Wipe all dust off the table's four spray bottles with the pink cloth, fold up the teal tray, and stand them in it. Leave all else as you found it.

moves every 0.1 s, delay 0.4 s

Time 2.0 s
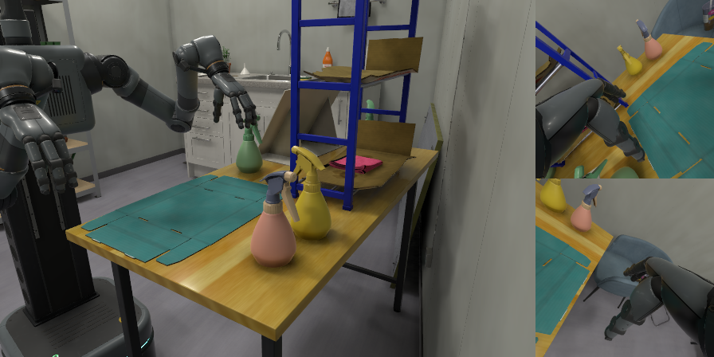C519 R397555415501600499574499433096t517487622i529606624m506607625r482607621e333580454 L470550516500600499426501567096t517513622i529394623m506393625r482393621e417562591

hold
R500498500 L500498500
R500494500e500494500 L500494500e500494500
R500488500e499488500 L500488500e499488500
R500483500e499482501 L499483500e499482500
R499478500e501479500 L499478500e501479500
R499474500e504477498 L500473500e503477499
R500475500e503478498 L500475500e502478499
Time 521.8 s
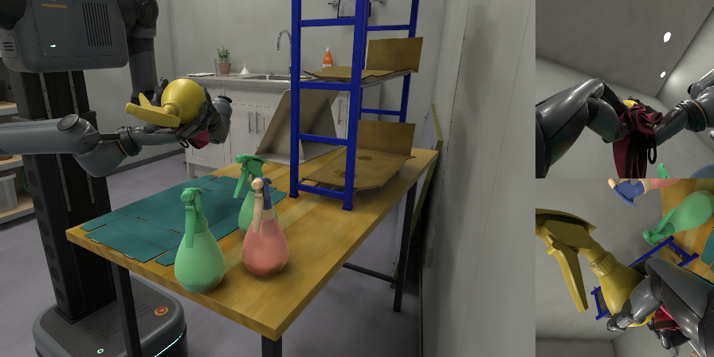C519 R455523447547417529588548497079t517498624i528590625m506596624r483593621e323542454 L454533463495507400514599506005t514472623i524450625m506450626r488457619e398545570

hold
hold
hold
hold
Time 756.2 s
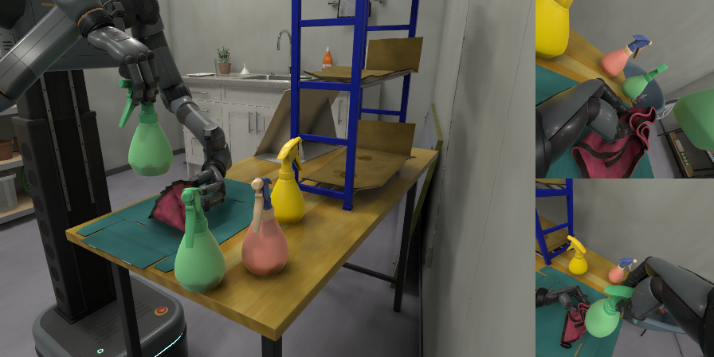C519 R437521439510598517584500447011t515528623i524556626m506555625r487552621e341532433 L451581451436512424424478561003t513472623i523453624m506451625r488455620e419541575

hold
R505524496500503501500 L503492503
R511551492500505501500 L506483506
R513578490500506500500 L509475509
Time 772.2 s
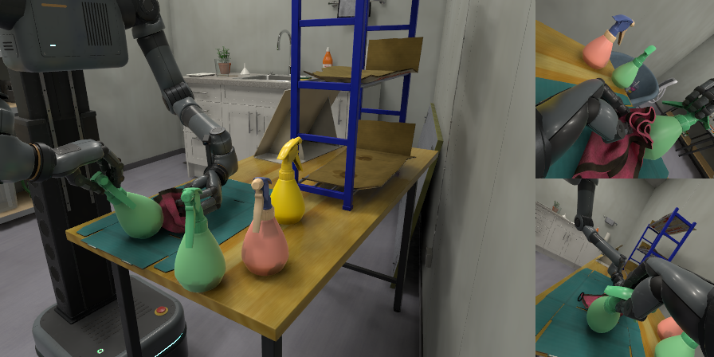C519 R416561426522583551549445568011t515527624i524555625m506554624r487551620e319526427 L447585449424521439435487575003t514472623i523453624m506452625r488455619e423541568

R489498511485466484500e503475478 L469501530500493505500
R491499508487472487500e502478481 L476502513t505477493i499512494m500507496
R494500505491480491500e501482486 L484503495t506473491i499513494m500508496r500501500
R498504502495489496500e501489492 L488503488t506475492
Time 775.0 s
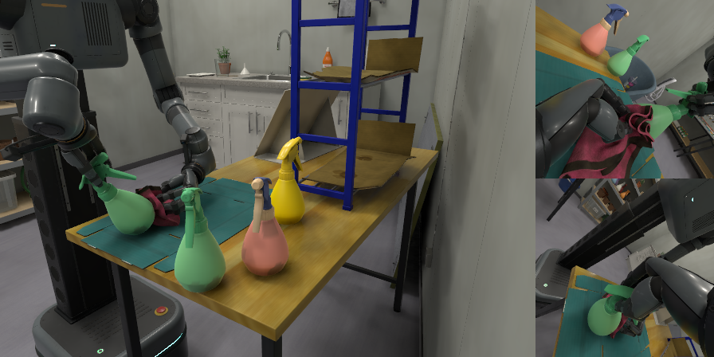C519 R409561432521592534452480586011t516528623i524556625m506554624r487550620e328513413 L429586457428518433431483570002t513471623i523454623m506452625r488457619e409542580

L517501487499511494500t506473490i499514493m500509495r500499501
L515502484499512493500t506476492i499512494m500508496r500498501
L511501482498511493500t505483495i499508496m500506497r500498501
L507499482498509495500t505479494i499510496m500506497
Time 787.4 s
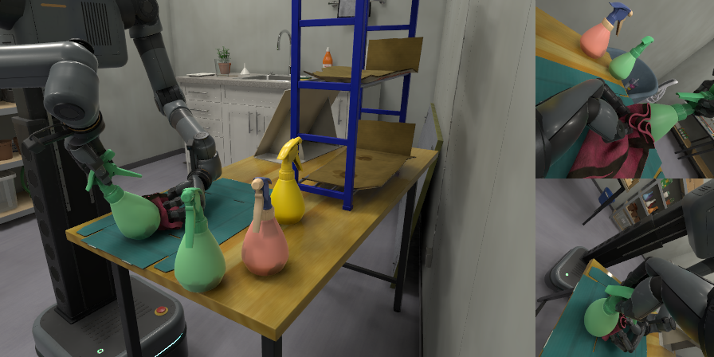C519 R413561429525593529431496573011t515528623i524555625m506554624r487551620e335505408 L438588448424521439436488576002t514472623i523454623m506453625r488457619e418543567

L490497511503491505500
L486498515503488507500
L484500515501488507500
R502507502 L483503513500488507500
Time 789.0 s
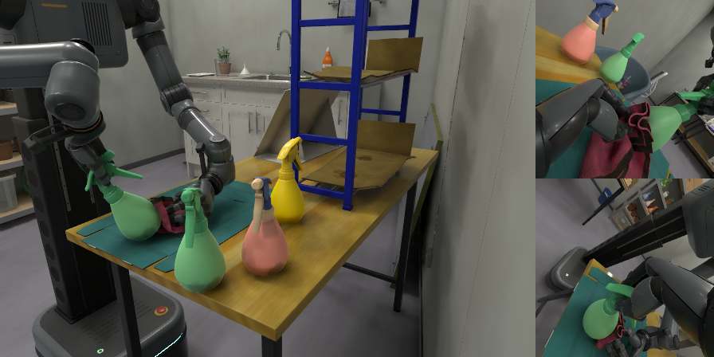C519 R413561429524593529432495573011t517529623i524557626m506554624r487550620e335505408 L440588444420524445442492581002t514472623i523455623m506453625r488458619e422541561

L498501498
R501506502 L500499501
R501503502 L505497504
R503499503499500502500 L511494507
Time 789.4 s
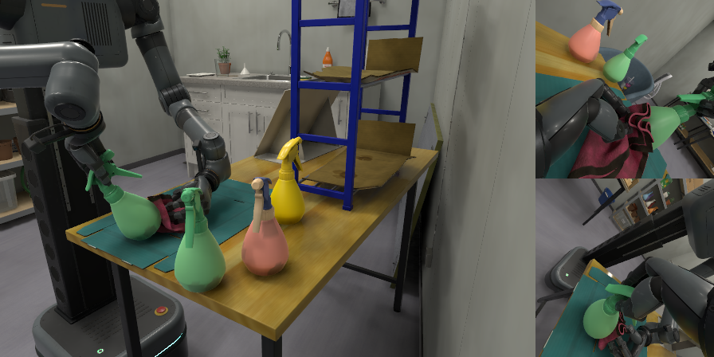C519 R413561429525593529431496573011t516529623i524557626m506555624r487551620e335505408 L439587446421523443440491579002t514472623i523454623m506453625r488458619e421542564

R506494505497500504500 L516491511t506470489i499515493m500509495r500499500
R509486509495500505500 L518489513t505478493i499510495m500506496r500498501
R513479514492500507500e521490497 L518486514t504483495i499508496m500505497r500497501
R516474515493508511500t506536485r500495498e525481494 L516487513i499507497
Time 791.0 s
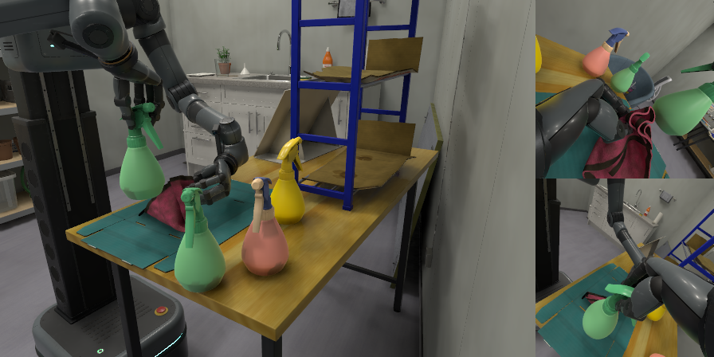C519 R434531439488598514546493588011t517529623i524557626m506555625r487550620e343492403 L451579454421523442439490579003t514472623i523454624m506452625r488455620e425540571

R502493494499540500500
R502498495500536500500
R503499497500527499500
R502500499500517500500
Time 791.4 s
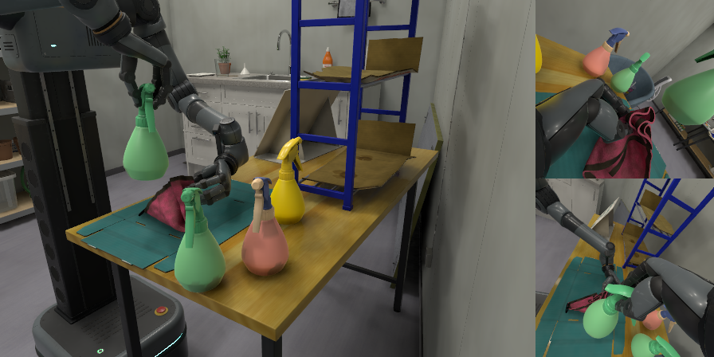C519 R438522439491598517589500546011t517529623i524557626m506555625r487550620e334485401 L451579454421523442439490579003t514472623i523454624m506452625r488455620e425540571

hold
Rm500489494r500495497
L500500500
hold
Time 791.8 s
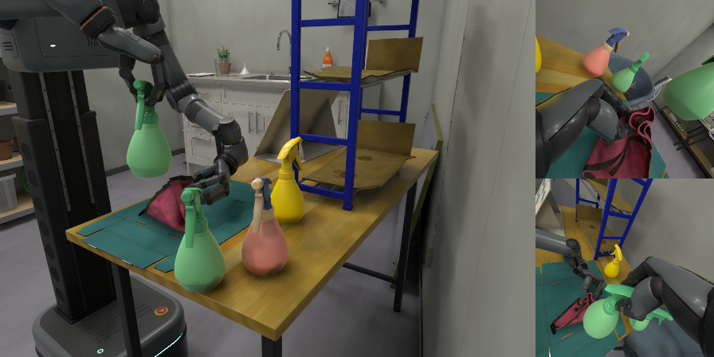C519 R439522438499598520600500506011t517529623i524557626m506555625r487550620e329484401 L451579454421523442439490579003t514472623i523454624m506452625r488455620e425540571

hold
Rr500497498
L499499501
hold
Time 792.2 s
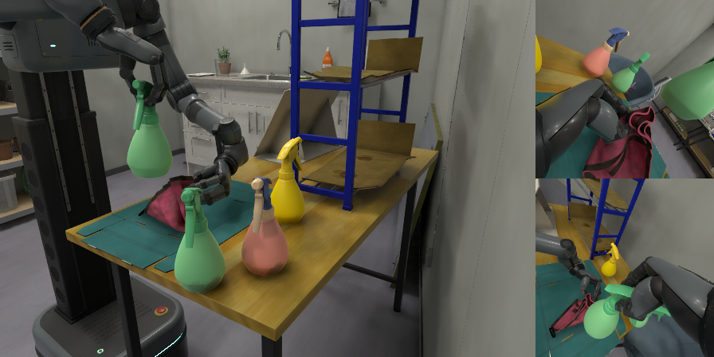C519 R439522438499598520600500505011t517529623i524557626m506555624r487550620e329485401 L451579454421523442439490579003t514472623i523454624m506452625r488455620e425540571

hold
hold
hold
R497500496502509499500 L501501500500499501500
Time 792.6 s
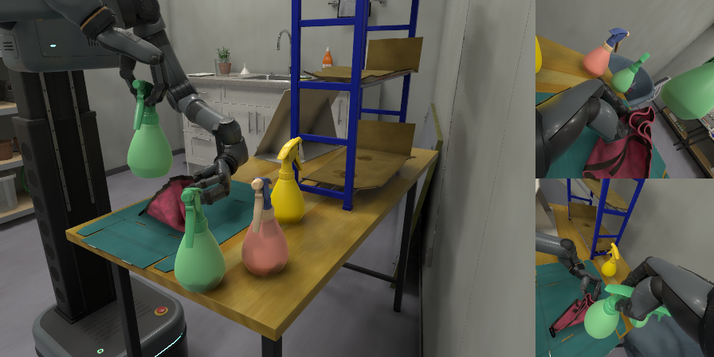C519 R439522438499598520600500505011t517529623i524557626m506555624r487550619e329485401 L451579454421523442439490579003t514472623i523454624m506452625r488455620e425540571

R494502492504520497500 L502501500500497502500
R491507488507531496500 L502501500500496502500
R489512486510539496500 L501501501500497502500
R488518485511542497500 L501502501501497502500
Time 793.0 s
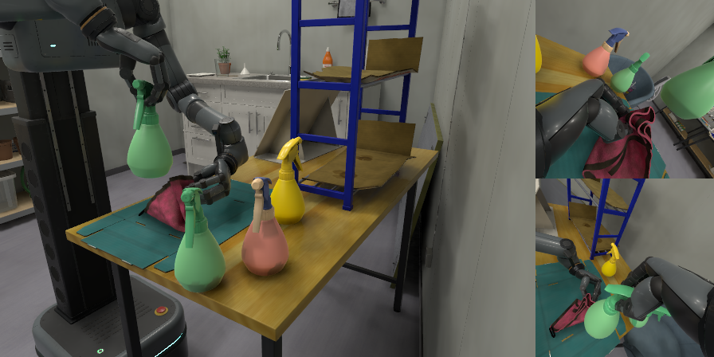C519 R439522437500598521600500500011t517529623i524557626m506555624r487550619e327485401 L451579454422522442439490579003t514472623i523454624m506452625r488455620e425540571

R489522485513543498500 L503503500501497502500
R490526485514543499500t506536485r500498499 L503502500500497502500
R490529485515542501500e497530513 L503501500500497502500
R489532485517542502500e502530514 L502502500500497502500
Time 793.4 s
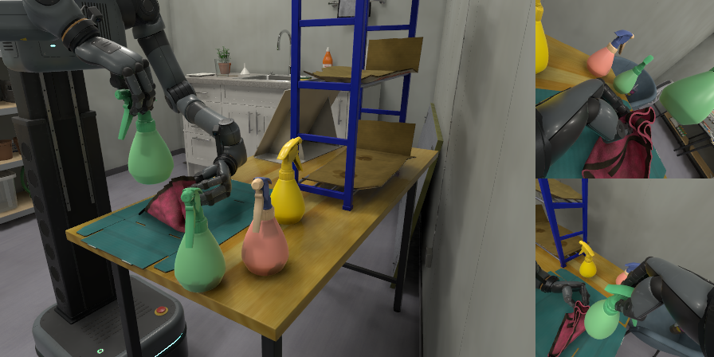C519 R436527431520594529586498448011t517529623i524557626m506555624r487550619e317490405 L452580454424520438435488575003t514472623i523454624m506452625r488455620e423540572

R490535486518542503500e505531514 L502502500500496502500
R491538487520540505500e509530515 L502502501501496503500
R491538487520538506500e511528515 L503502501501497502500
R493533489517531506500e510522513 L503502501500497502500
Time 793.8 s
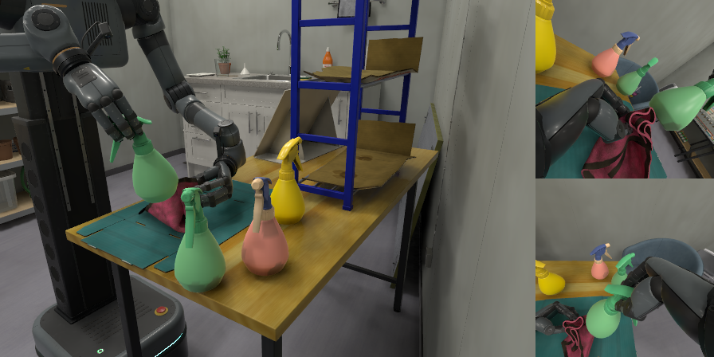C519 R432539424539586531539516409011t517529623i524557626m506555624r487550619e315503410 L454580454426518435432486572003t514472623i523454624m506452625r488455620e422540572

R495525492513522505500e508515509 L503502500500497502500
R495518494509512502500 L502502500501497502500
R495515496505504499500 L502502500501497502500
R497511498502500498500 L502501501500496502500
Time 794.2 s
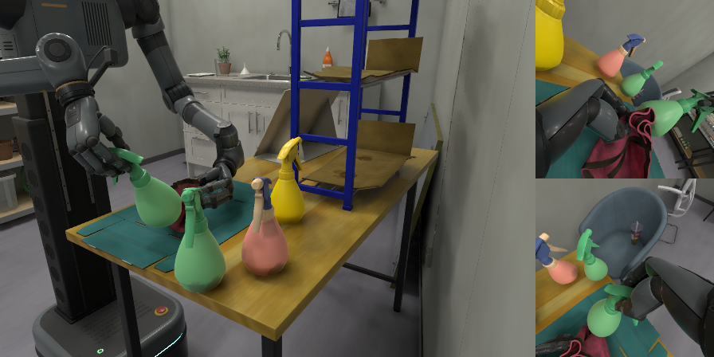C519 R429553419549581531490540409011t517529623i524557626m506555624r487550619e317513415 L455581454429516432430483569003t513472623i523454624m506452625r488455620e421541572

R499508499 L501502500500497502500
R500505501 L496507495500498501500
R500503501500500499500 L491511489
R500504501 L487509485
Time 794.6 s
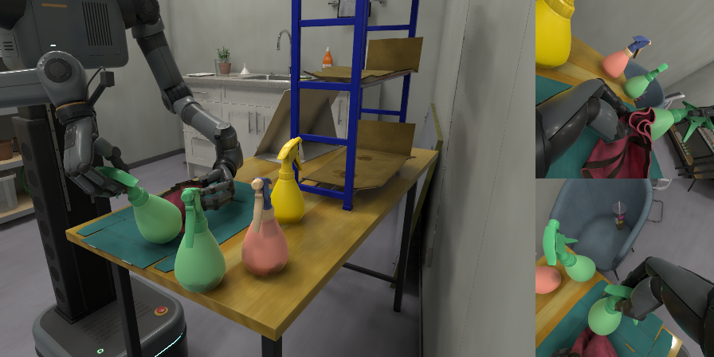C519 R428561417553579532476550417011t517528624i524557626m506555624r487550619e317518419 L456582454432514428427480565003t513472623i523454624m506452625r488455620e420541573

R500504501 L486505485t505479494i499511495m500507496
L487503486t506476492i499513494m500508496r500501499
L489503488t505483495i499509496m500506497
L491502490r500499500
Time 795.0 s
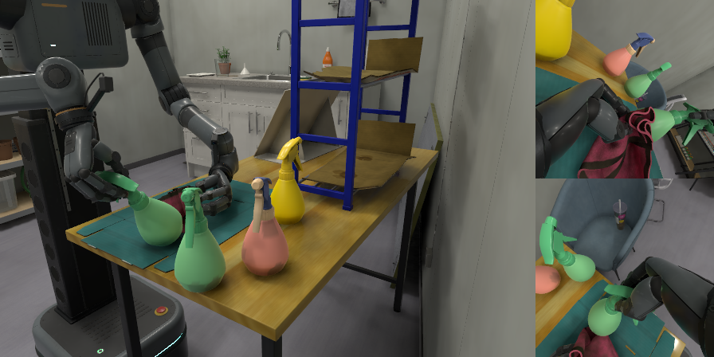C519 R428563416553578532477550417011t517528624i524557626m506555624r487550619e317518419 L453586450433513427426479564002t513472623i523453624m506452625r488455620e418542569

Rt506537484i498477489r500499500 L493501492
L496500495
Lt505479494i499509496m500506497
Lt506475492i499511495m500507496r500501500
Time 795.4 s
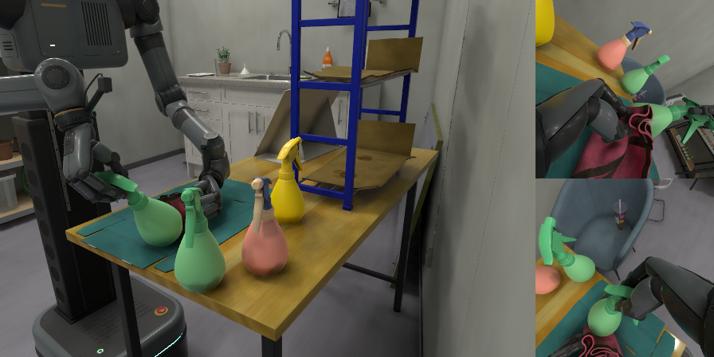C519 R427563416554578532477550417011t517528624i524557626m506554624r487550619e316518419 L448587445433514427426479564002t513472623i523454623m506452625r488455619e417543566

Lt506471490i499513493m500508495
R501504502 Lt507467487i499516491m500510494r500502499
R501505502 Lt507464485i499518490m500511494r500502499
R501506502
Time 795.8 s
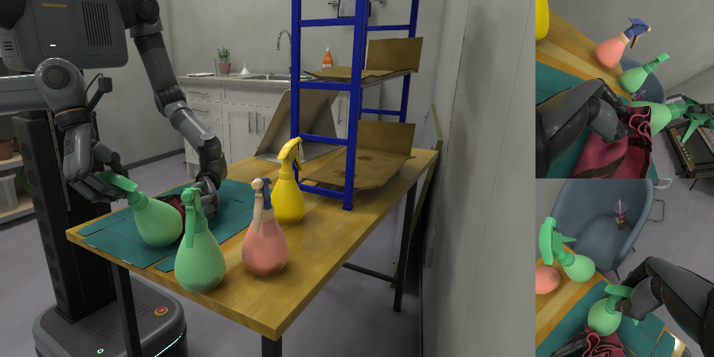C519 R427563417554578532477550417011t517528624i524557626m506554624r487550619e317518419 L447587444434514427426479563002t513473623i523455623m506453625r488454620e416543565

hold
hold
L498501498
L491503502499496503500
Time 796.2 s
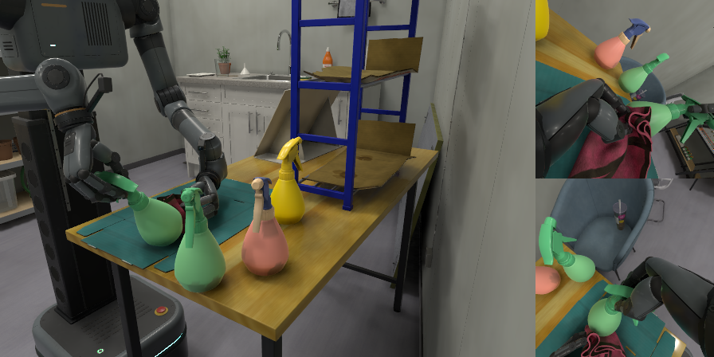C519 R427563416554578532477550417011t517528624i524557626m506554624r487550619e316518420 L447587444434514427426479563002t513471623i523454623m506452625r488457619e416543565

L487504506499494504500
L496503503500499501500
L511500496501507496500
L518500490501511494500t507472490i499515493m500509495
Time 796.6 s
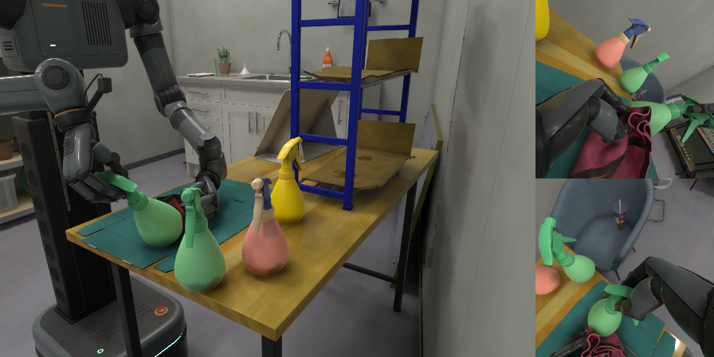C519 R428563416554578532477550417011t517528624i524557626m506554624r487550619e316518420 L446587445435512425424479562001t513471623i523454623m506452625r488457619e415543566

L517500486501511493500t506478494i499511495m500507496r500498501
L513498482500511493500t505482495i499509496m500506497
L509498484499510494500t505477493i499511495m500507496
L500498494499502499500t506473491i499512494m500508496r500501500
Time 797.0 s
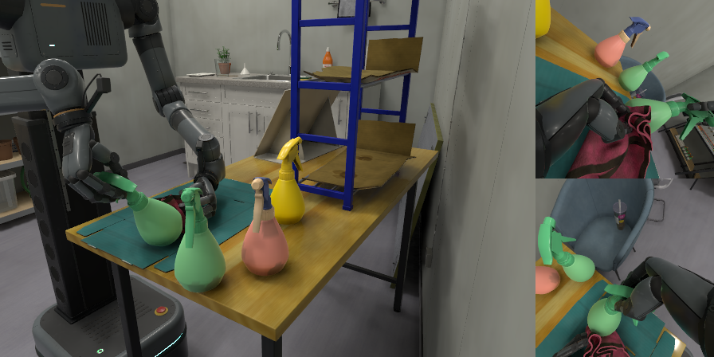C519 R427563416554578532477550417011t517528624i524557626m506554624r487550619e316518420 L448588444431515429428481566002t513471623i523454623m506452625r488457619e418542564

Rm500492496r500499500 L491498505501493504500t506470489i499514493m500508495
L484499511501489507500t507467487i499516492m500509495
R501505504 L481500511500488507500t507464485i499519490m500511494r500501499
L480503510499488507500
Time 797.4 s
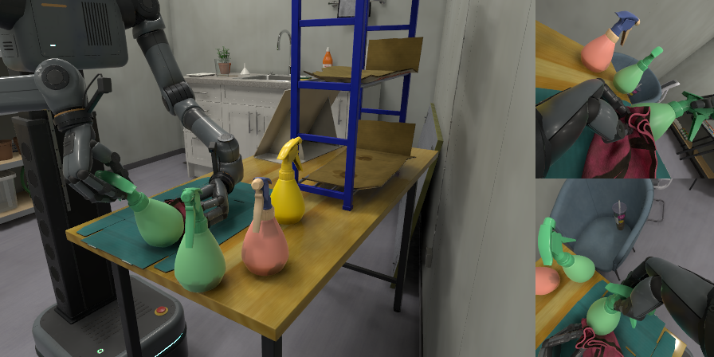C519 R427563416554578532476550417011t519528624i524557626m506553623r487549619e316518420 L452587440425520437435486574002t513472623i523454623m506453624r488455620e425540556

L483504507498490507500
L497503501499498502500
Rt505537484r500497499 L511502496501506497500
L517501490501511494500
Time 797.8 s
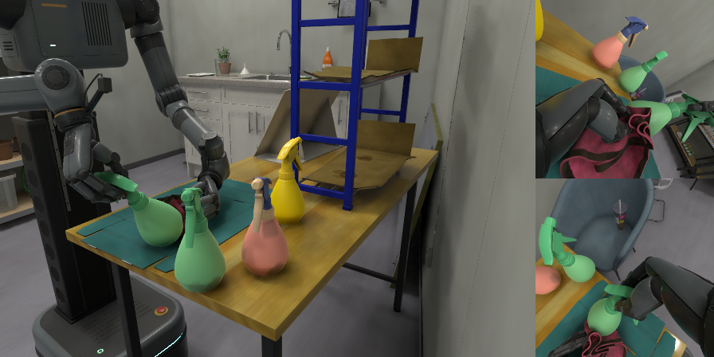C519 R428563416554578532477550416011t517528624i524557625m506554624r487550620e316518420 L446587444433515427426480564001t513471623i523455623m506452625r488457619e418543564

L516501486500512493500
L514499483500511493500
L510498483499510494500
L500498493500502499500
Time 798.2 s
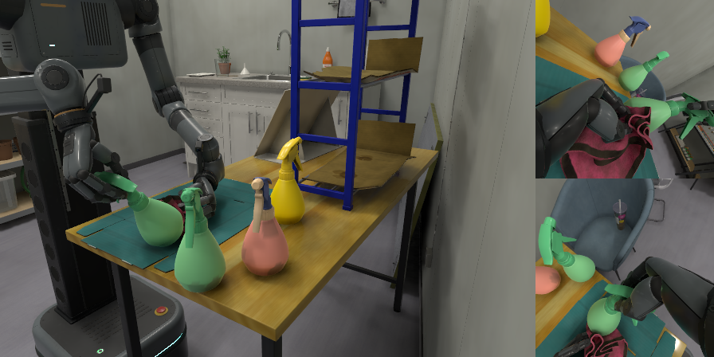C519 R428563416554578532477550417011t518528624i524557626m506554624r487549620e317518420 L447588444431515429428481566001t513471623i523455623m506453625r488457618e418543563

Rt501537484i498475489m500494497 L491498504501493504500
L484499510501489506500
L482500511500489507500
L481503509499489507500
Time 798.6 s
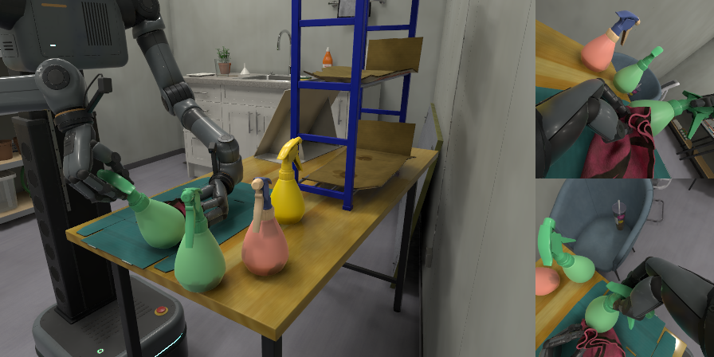C519 R428563416554578531476550417011t521528624i524558626m506553623r487547619e317518420 L451588440425520437434486574001t513472623i523455623m506453625r488457618e425540556

L484505507498490506500
L497502502499498502500
L511499496501506497500
L517498490501510494500t507468487i499516491m500510494
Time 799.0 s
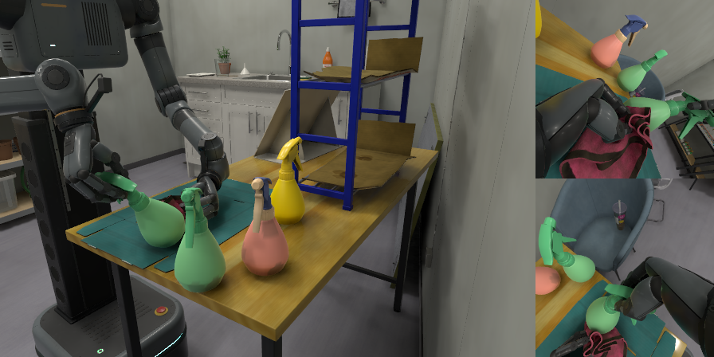C519 R427563417554578532477550417011t517528624i524557626m506554624r487549620e317518420 L446587444433515428426480565001t513471623i523455623m506452625r488457618e417543564

Ri498477490m500491496r500497498 L516499486501511494500t507471490i499514493m500509495r500499501
L513499483500511493500t507468487i499516491m500510494
L510498482499510494500t507464485i499518490m500511494r500501500
Rm500493496r500499500 L501499492500503499500r500501499
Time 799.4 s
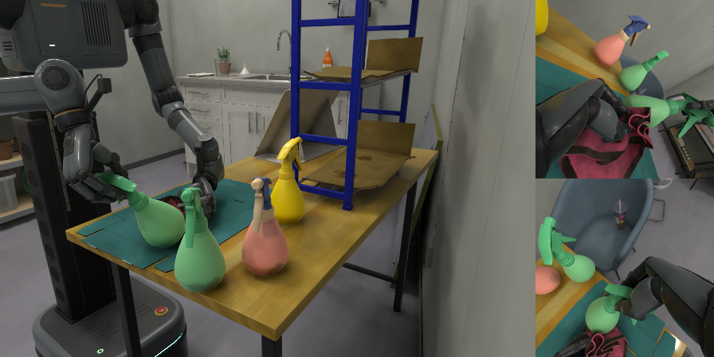C519 R427563416554578532477550417011t517528624i524557626m506554624r487549620e316518420 L446588444432515428427480565001t513471623i523454623m506452625r488457618e415543565

L493499503501495503500
L491499505
L495499501500498501500
hold
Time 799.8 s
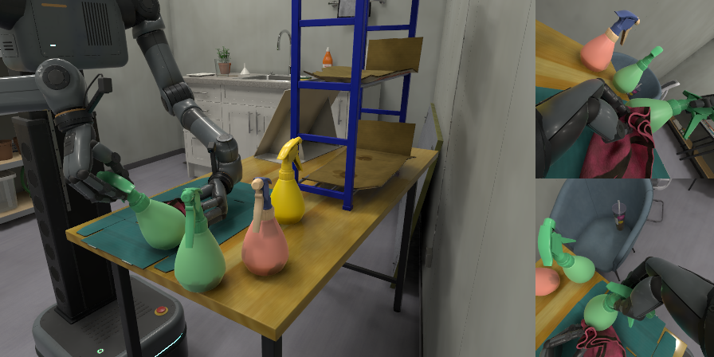C519 R428563416554578531476550417011t519528624i524558626m506553624r487547618e317518420 L451587439424520438435486575001t513472623i523455623m506453625r488457619e425540556

hold
Rt502537483i498476489m500492496r500497499
L499500499
R500501503 L503499502
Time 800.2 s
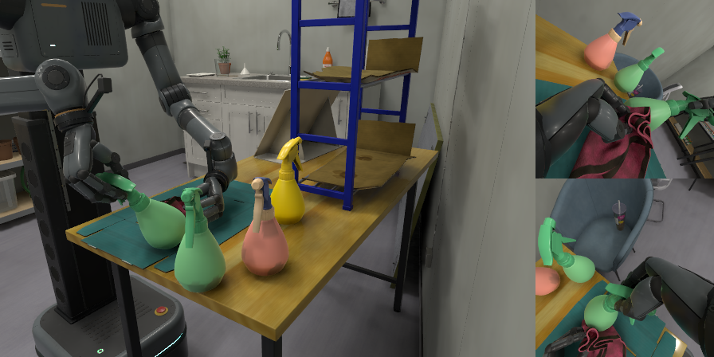C519 R427563416554578531476550416011t518528624i524557626m506554624r487549619e317518420 L449587441427519434432484571001t513471623i523454623m506452625r488457618e422541559

R501497503 L508496506
R504492504499499502500 L513493511
R507485507496499504500 L515490515t506471490i499515493m500509495r500499501
R510479511493500507500 L517488516t505478493i499511495m500507496r500498501
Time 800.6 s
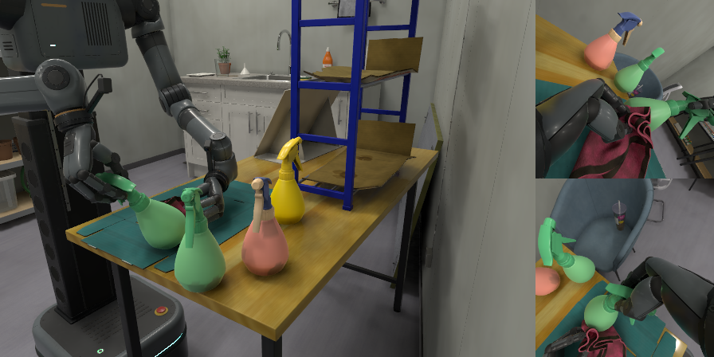C519 R427563416554578531476550417011t517528624i524557626m506554624r487549620e316518420 L449587441427519435432484571001t513471623i523454623m506452625r488457618e422541559

R515474515491498509500e537497492 L516488515t505483495i499508496m500505497r500498501
R523459520485491510500e551490488 L513490512
R529447523481485511500t505537484i498477490r500495498e560482487 L510492509
R529447523482483511500 Lm500506497
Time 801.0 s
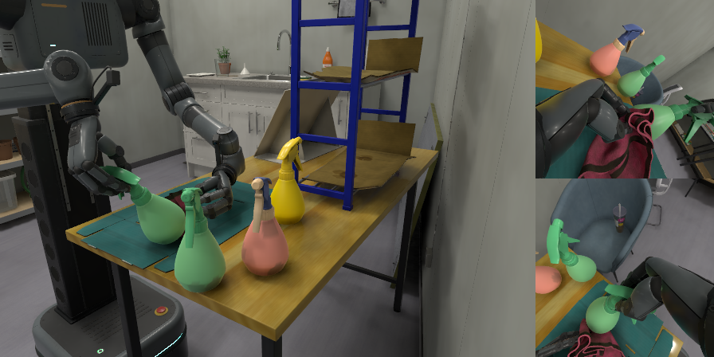C519 R430558419549583527474543414011t516528623i524557626m506555624r487550620e323518418 L456583447427519434432484571002t513472623i523454623m506452625r488456619e424541564

R526454521485484510500e553475495 L501498502
R522460518487484509500e544459488
R518461512490482506500e530448482
R512468505494482504500e512453483
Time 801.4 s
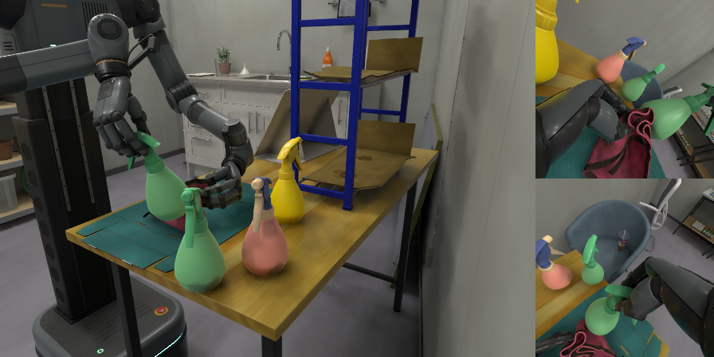C519 R440538428531594511486517402011t516528624i524557626m506555624r487550620e347512414 L460579451427519434432483571002t513471623i523453624m506452625r488455619e426540567

R506482501498486502500e501469489
R503493500500491500500e496483493
R501499500501495500500i498477489r500494497
R500499500
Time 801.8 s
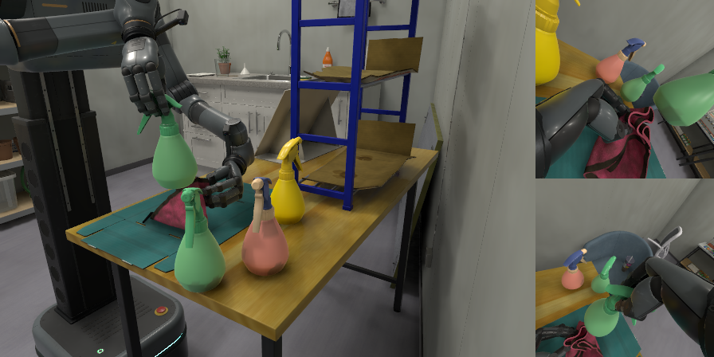C519 R448523433519598502510500400011t516529624i524557626m506555624r487550620e360494408 L460579451427519434432484571002t514471623i523453624m506452625r488455619e426540567

hold
hold
hold
hold
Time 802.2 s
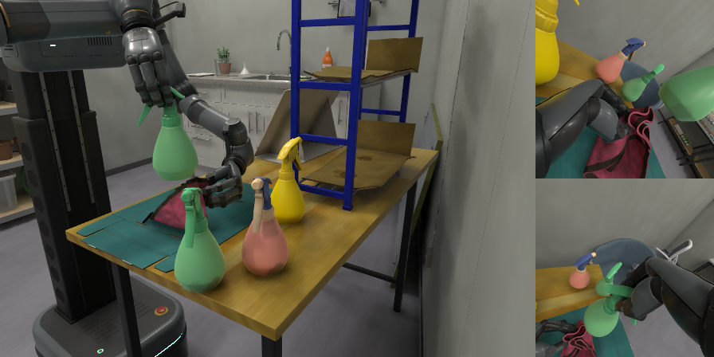C519 R448522433518598504519500402011t516528624i524557626m506555624r487550620e359489406 L460579451427519435432484571002t514471623i523453624m506452625r488455619e426540567

hold
R495501496503505499500e495495497 L500500500500499501500
R489505491506510498500e488492494 L500501501
R482514487510516495500e478501494
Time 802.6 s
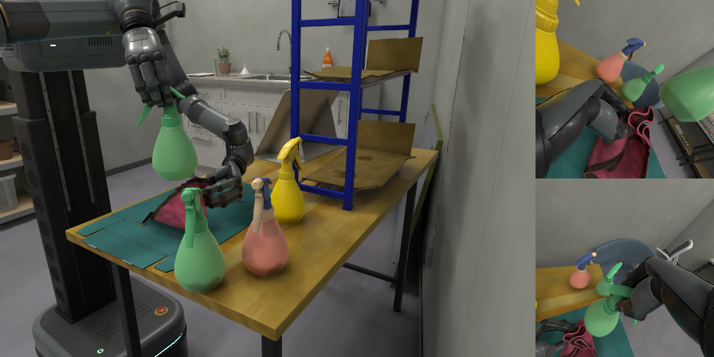C519 R448522433518598504519500402011t516528624i524557626m506555624r487550620e359489406 L460579451427519435432484571002t513471623i523453624m506452625r488455619e426540567

R477524483514520493500e466513495 L499500500500499500500
R474533481516521492500e459519498 L499500500
R474541481516521492500 L499501501500499501500
R475549482517522493500 L499501501
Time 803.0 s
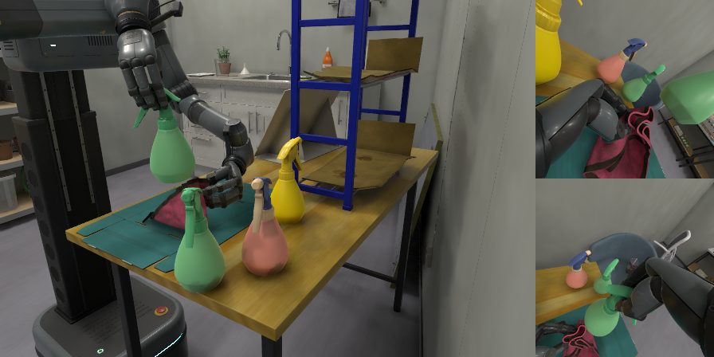C519 R445524431521597508509506401011t516528624i524557626m506555624r487550620e357488405 L460580451427518434431483571002t513471623i523453624m506452625r488455619e426540567

R476551483518520494500 L499501501
R480545486515516496500 L499501501500499500500
R486535490511511497500
R491524493508506497500 L500501501499499501500
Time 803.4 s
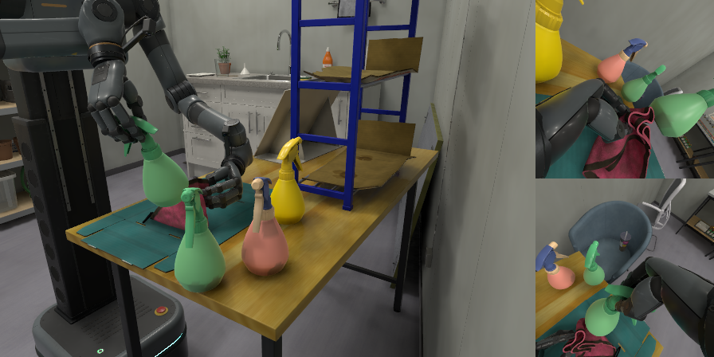C519 R435539423537590521480530407011t516528624i524557626m506555624r487549620e340495404 L460580451428518433431482570002t513471623i523453624m506452625r488455619e425540568

R494516495505502497500t506537484i498478490 L500501501
R497511498 L499501501500499501500
R499508500 L499501500
R500506501 L494506496
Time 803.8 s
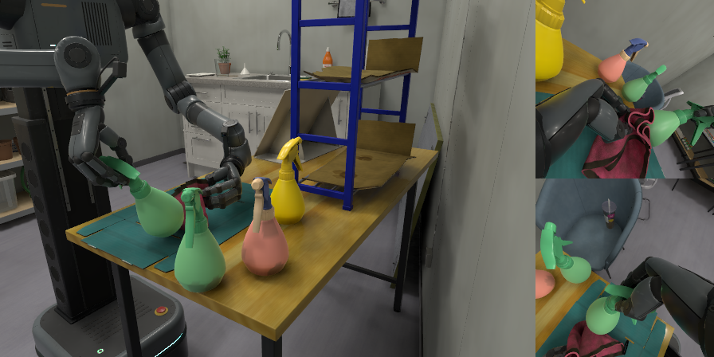C519 R428558417548582531464551422011t516528624i524557626m506555624r487549620e325502408 L460580451429517432430482569002t513471623i523453624m506452625r488455619e424540568

R500505501 L489510490
R500505501 L486509487
R500506502 L486506486t505480494i499511495m500507496
Rm500493497 L487504487t505481495i499510496m500507497
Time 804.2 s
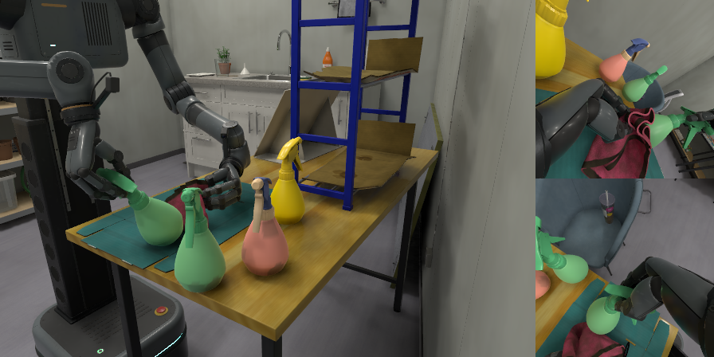C519 R428562417550581532464553423011t517528624i524557626m506555624r487549620e323503408 L459582451429516431429482568002t513471623i523453624m506452625r488455619e423541567

L488504488t505484495i499509496m500506497
L491503490
L493502492t505483495
L496501495
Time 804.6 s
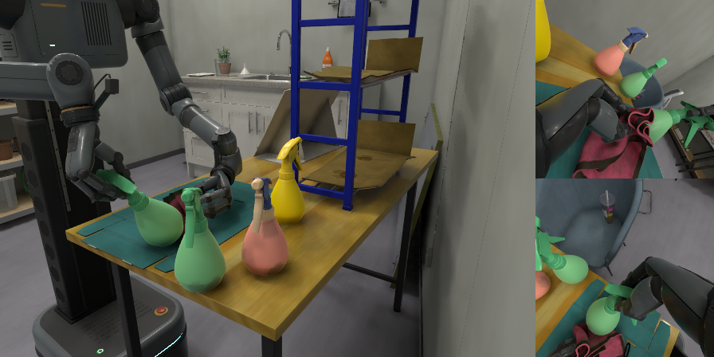C519 R428563417550580532464553423011t517528624i524557626m506554624r487548619e323504409 L453584445429516431429482568002t513471623i523453624m506452625r488455619e421542563

Lt505479494i499511495m500506497
Lt505476492i499513494m500507496
Lt506472491i499514493m500508496r500501500
Lt507469488i499516492m500509495
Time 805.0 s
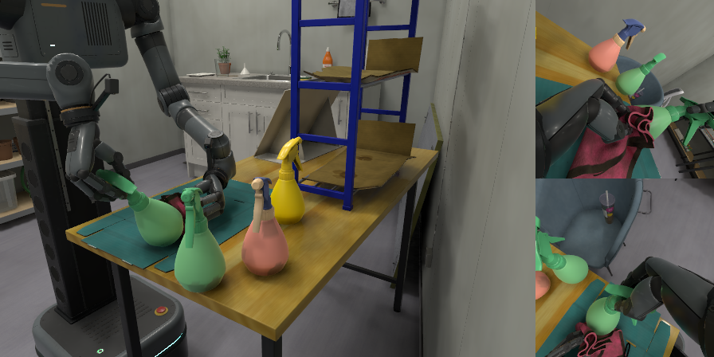C519 R428563417550581532464553423011t517528624i524557626m506554624r487548619e323504408 L450585442430516431429482568002t514472623i523453624m506453624r488455619e420542562

L500501497500501499500t507466487i499517491m500510495
L506504493500505497500t507465485i498519490m500511494r500501499
L508506492499506497500
L498506500500498501500
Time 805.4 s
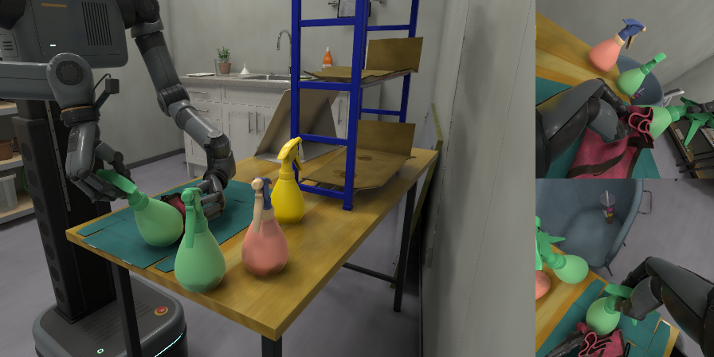C519 R428563417550581532464553423011t517528624i524557626m506554624r487548619e323504408 L450585442430517431429482568002t513471623i523454623m506452624r488456619e420542562

L489503507501492505500
L490496505
L500492498499501500500
L509497490499507496500
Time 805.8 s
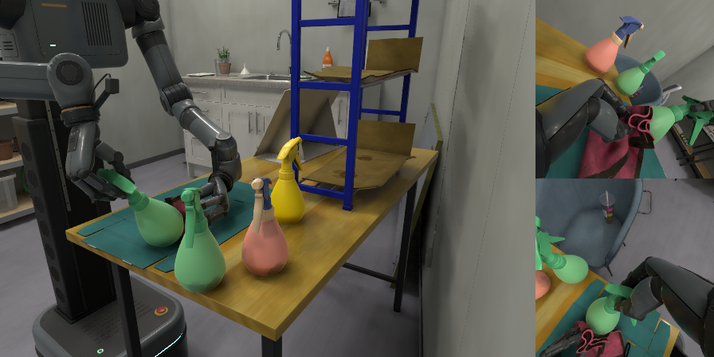C519 R428563416550581532464553423011t518528624i524557626m506554624r487548619e323504409 L452587441428518433431484570001t513471623i523454623m506452624r488457619e422541559

L511503488499508495500
L501505497500500500500
L490504506500493504500
L488499508500493504500
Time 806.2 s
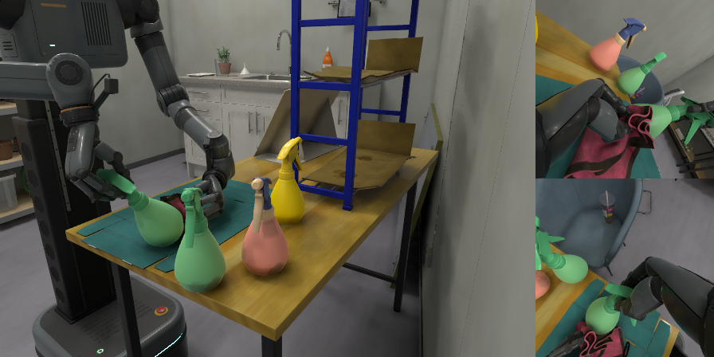C519 R427563417550581532464553423011t518528624i524557626m506554624r487548619e323504409 L450586442429517432430482569001t513471623i523454623m506452625r488457618e420542562

L494494502
L506496492500505498500
Rt503537483r500496498 L512500487499509495500
L506503493499504498500
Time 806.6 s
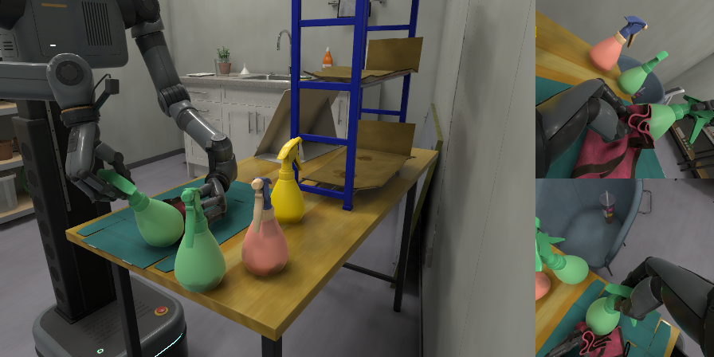C519 R428563417550581532464553423011t518528624i524557626m506554624r487548619e323504409 L450587443430517430428482567001t513471623i523454623m506452625r488457618e419542562

L495505502500497502500
L487502507500493505500
L489497506500494504500
L501495496500501499500
